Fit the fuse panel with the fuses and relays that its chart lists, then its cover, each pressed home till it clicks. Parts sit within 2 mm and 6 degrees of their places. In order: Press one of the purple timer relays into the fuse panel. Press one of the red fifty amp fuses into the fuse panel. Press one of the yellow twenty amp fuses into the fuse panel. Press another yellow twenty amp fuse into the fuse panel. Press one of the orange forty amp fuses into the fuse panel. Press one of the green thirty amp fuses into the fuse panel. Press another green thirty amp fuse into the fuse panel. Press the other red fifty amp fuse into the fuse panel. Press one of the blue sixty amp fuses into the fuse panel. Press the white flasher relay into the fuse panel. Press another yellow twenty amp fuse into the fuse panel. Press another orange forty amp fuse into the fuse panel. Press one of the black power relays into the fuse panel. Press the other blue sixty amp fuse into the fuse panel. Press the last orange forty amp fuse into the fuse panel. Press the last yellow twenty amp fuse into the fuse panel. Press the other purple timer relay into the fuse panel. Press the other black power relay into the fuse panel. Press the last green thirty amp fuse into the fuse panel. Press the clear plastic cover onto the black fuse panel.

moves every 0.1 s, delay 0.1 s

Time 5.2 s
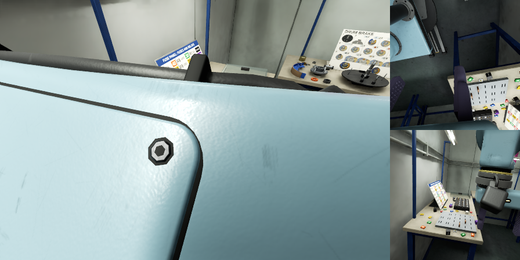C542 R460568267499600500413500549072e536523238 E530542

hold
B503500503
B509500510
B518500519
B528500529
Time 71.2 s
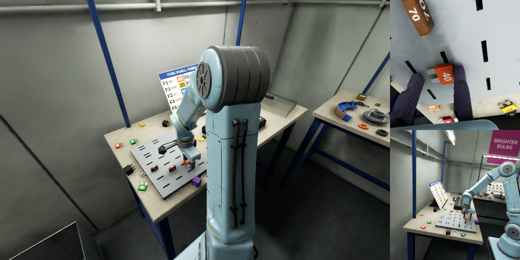C539 R490638368500600500444500583043e515530317 E462538

R500480502500514496500
R502476502499525492500
R503479502496534489500
R505486502494540487500
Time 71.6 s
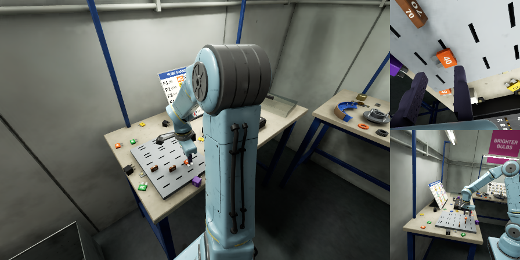C538 R491629369508600497468505595038e513528313 E462538

R505492503494541486500
R505494503496541485500
R504498503497541484500e491510520
R504502502498541483500
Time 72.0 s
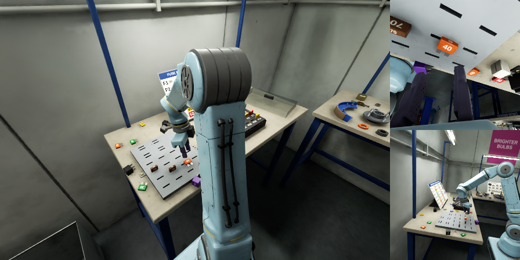C539 R493626371522595480532513594038e508530318 E462538

R504506501498539483500
R502509500498535485500
R501510500498524489500
R501508500498512494500
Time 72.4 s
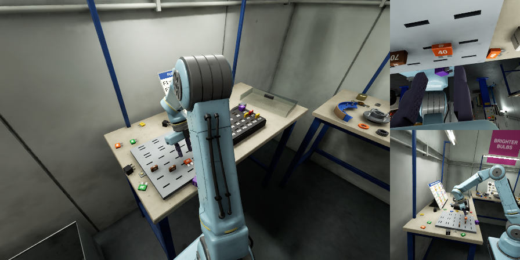C539 R494628371528588462578502562038e504536327 E462538

R500504500499505497500
hold
hold
hold
R501507498
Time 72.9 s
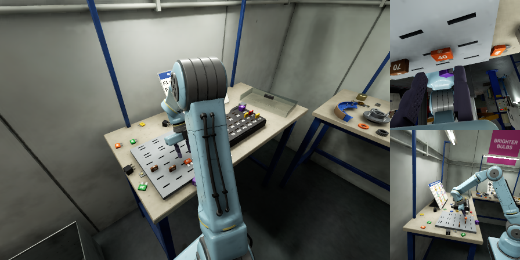C539 R494630371529586459583499556038e502538331 E462538

R502514496500499501500
R503516497
R503514497
R501510498
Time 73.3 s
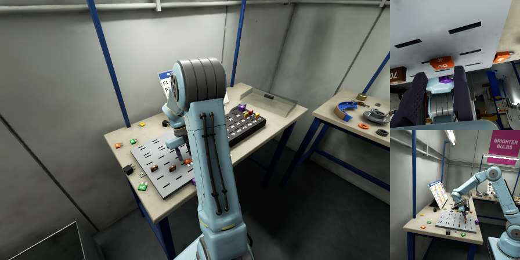C539 R495635370528587459582500557038e502538332 E462538

R500506498
R500503499
hold
hold
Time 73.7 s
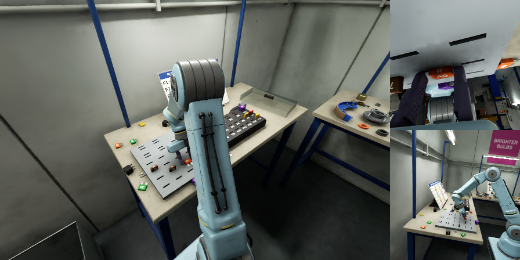C539 R495638369528587459582500557038e501539333 E462538

R501500500500500500462
hold
hold
hold
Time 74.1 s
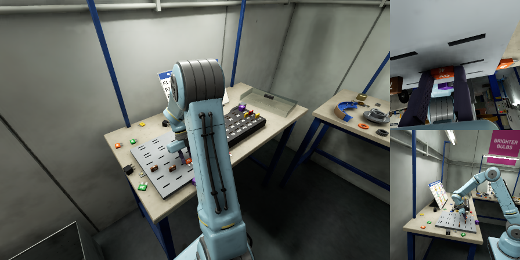C539 R496638369528587459582500557029e501539333 E462538

hold
hold
R499499500
R500494500
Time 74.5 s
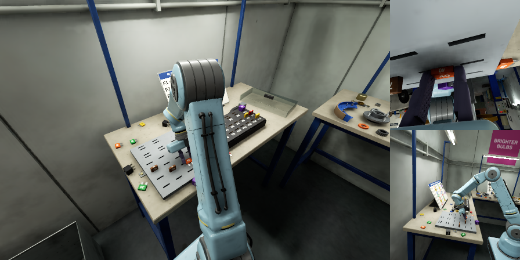C539 R496638369528587459582500557028e501539333 E462538

R502487502501500502500
R509480510506502509500
R517476519510504516500
R527479528513504523500e536488484
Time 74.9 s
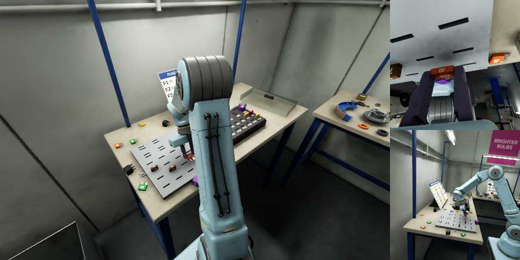C539 R498631372519591464583504555028e504536329 E462538

R533484536516503528500
R538488539517503528500
R540490541518502526500
R542492543518502523500
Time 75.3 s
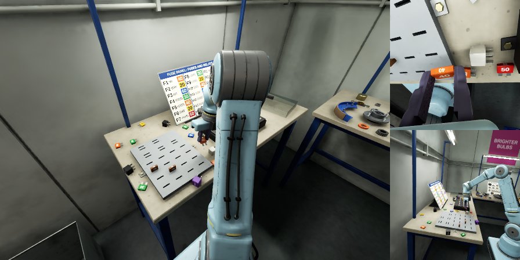C539 R513624388480597486580524555028e520533325 E462538

R544493544519503519500
R546495545521503515500e539513512
R545496545522504512500e540515511
R546497545523504510500
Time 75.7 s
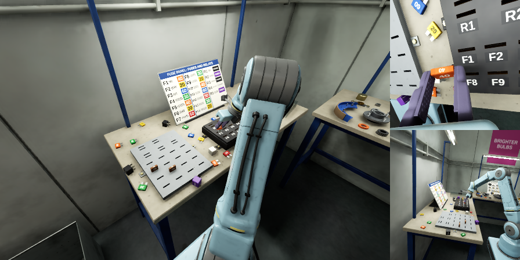C539 R532621407455588516575528560028e536537329 E462538

R546498545526504509500
R546499544528504508500
R544499543529504507500
R537501536525504505500
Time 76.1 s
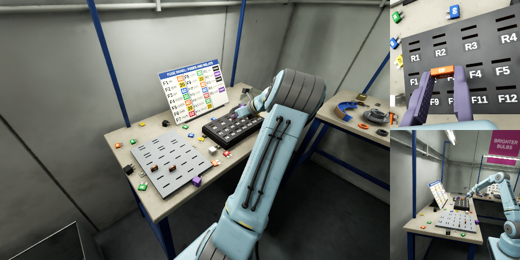C539 R553620427447568550576513564028e554546333 E462538

R528503527520503504500e536524503
R517504517513502502500e526518501
R509505510506501501500
R501503504502501501500
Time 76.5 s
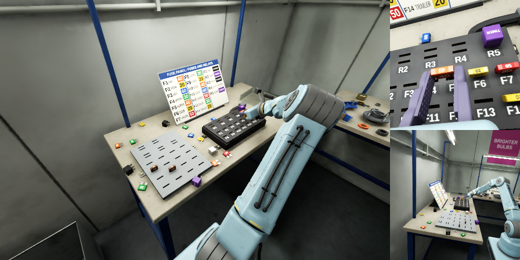C539 R564621437446551567578500562028e568555334 E462538

hold
hold
hold
hold
hold
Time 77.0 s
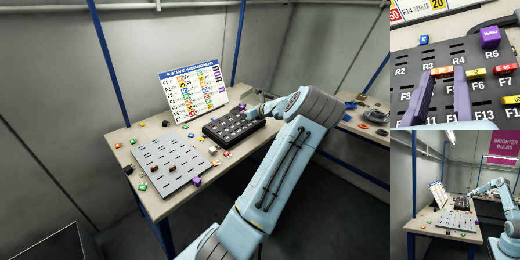C539 R564621438447550568579500562028e570557335 E462538

R500506500500499500500
R499512500500499499500
R500514500
R499512500499500500500
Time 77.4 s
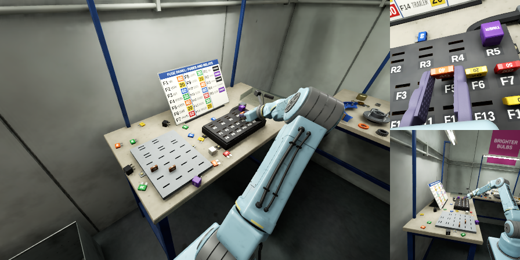C539 R564625438446551568578500562028e570558335 E462538

R500512500
R500511500
R500512500499500499500
R500513500498500498500
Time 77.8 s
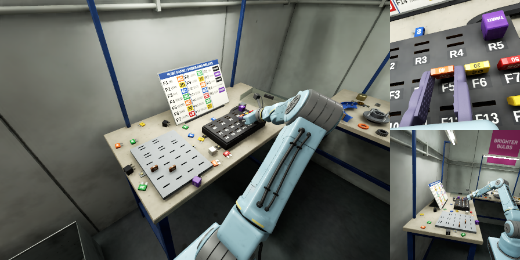C538 R564628438446550568578501562028e572560337 E462538

hold
hold
hold
R500504500499500499500
R500501500500500500510
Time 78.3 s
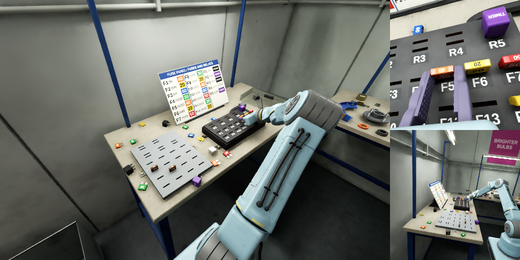C538 R564629438446551567578500562028e572560337 E462538

R500500500
hold
hold
R500498500
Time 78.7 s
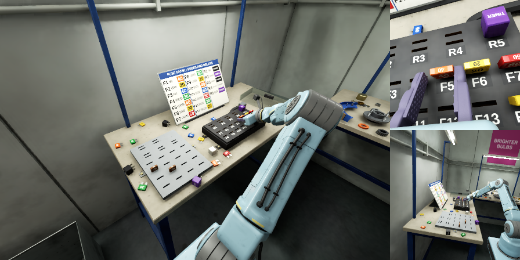C539 R564629438446551567578500562038e572560337 E462538

R502494498
R506488494
R512476487
R511467481500498498500
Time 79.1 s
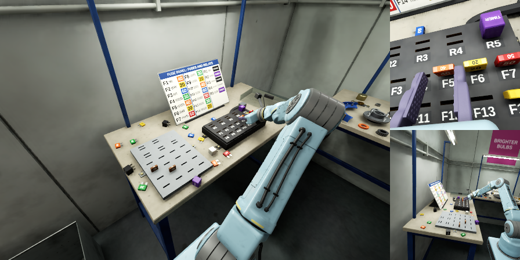C539 R566626436446551567578500562038e571559336 E462538

R492474472497490490500
R470487465493482481500
R457496463492478477500e464470486
R454500461493477475500e461472485
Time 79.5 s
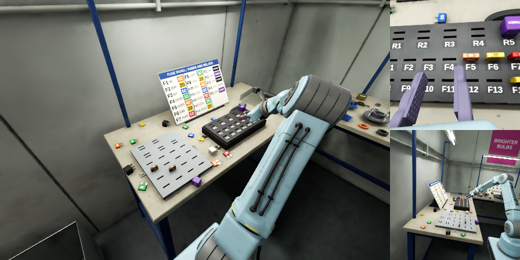C539 R559616423447565554565490575038e563547328 E462538

R453503461493477475500e458473484
R451503460494478475500e456475482
R452503461495479476500
R451503461495480478500
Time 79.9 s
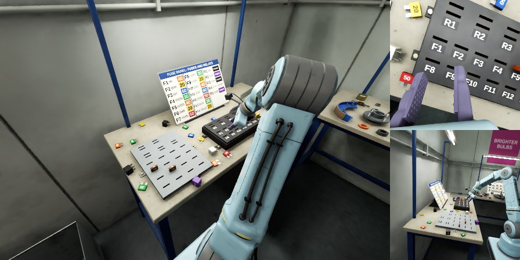C539 R539617406461586532531480593038e545535321 E462538

R450503461495482480500
R450504460496483481500
R449504460497482483500
R449504461498482486500
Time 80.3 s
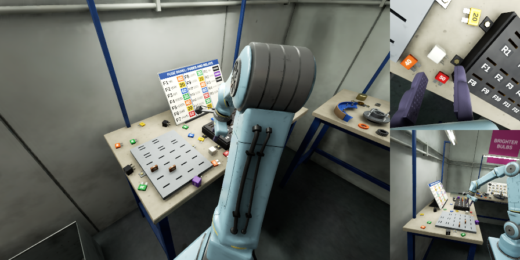C539 R517618388482597518498481598038e528528310 E462538

R450504462499481487500
R449504462500480488500
R449505463501478490500
R450505464503476491500
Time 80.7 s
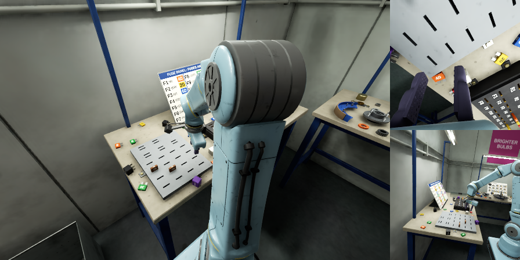C539 R495620371496599515465485593038e517525300 E462538

R450506465505474491500
R450507465506472491500
R451508466506470491500
R451510467507469491500
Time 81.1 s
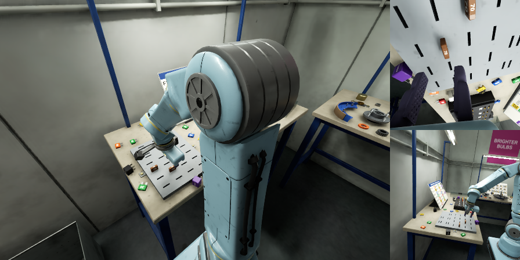C539 R473623355503597523429486569038e512524293 E462538

R452512468508469491500e488502511
R454514470508469491500
R463516475506474492500
R472518480503481493500
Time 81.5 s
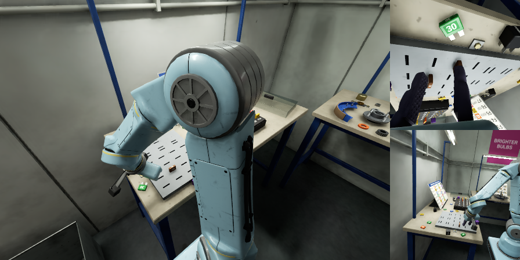C539 R453629341503594535404493528038e506525297 E462538

R484515489501489494500
R493511496500495496500
R498505499
hold
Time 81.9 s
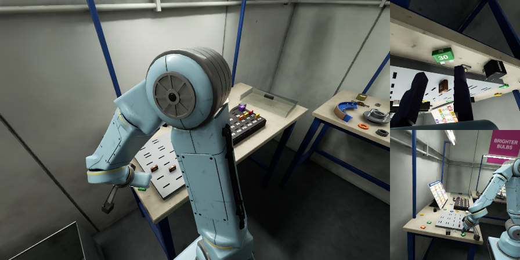C539 R447635337505593537401500513038e499528305 E462538

R500500500
hold
R501501500
R501507501500499500500
R500513503
R500516503500499500500
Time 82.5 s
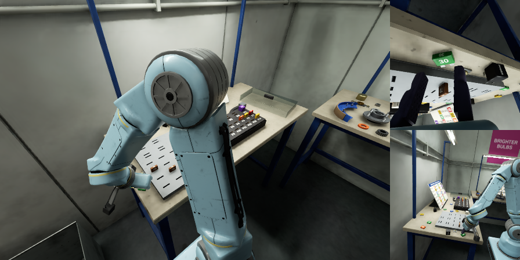C539 R447637337505593537401500513038e498528306 E462538

R501515503
R500510502
R500506501
R500503500
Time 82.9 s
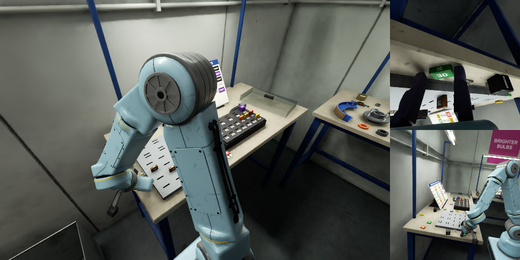C539 R447642338504593537401500512038e494530311 E462538

hold
hold
hold
R500500500500500500462
hold
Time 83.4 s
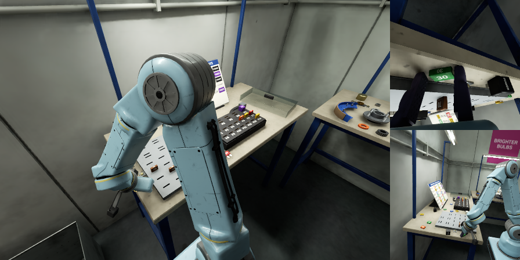C539 R447643338504593537401500512038e494531312 E462538

hold
hold
hold
hold
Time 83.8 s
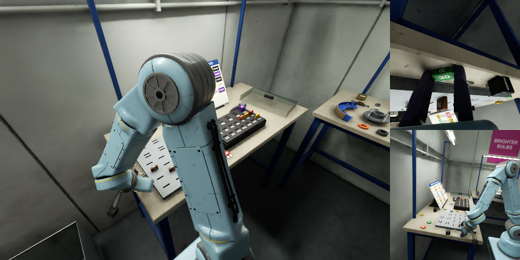C539 R447643338504593537401500512028e494531312 E462538

R500496500
R500490500
R504481503501502501500
R511471508502506503500
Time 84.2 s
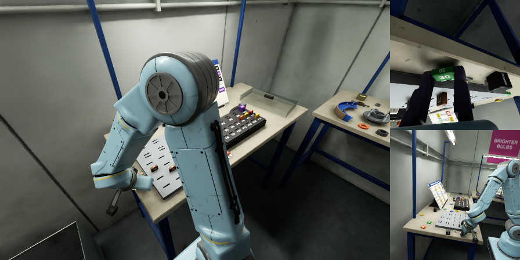C539 R447640338504593537401500513028e495530310 E462538

R523469515500513506500
R537476525496522509500
R545485531492527511500
R548490532489529513500
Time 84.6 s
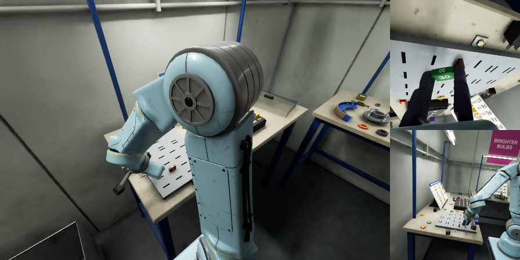C539 R459628347503594534408490537028e506525298 E462538

R548492532488528513500
R549494532488527513500
R548495532488526513500
R549495534489525513500
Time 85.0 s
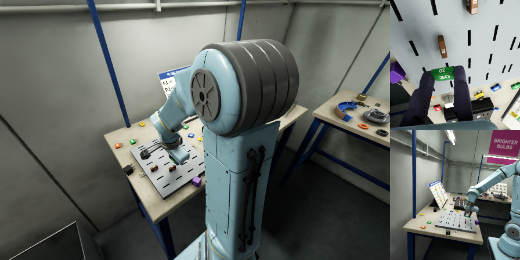C539 R481625361495598517435484574028e513524296 E462538

R549496535491524514500e522505523
R549497535493522514500e526507525
R550497536496521514500
R551497538498519514500
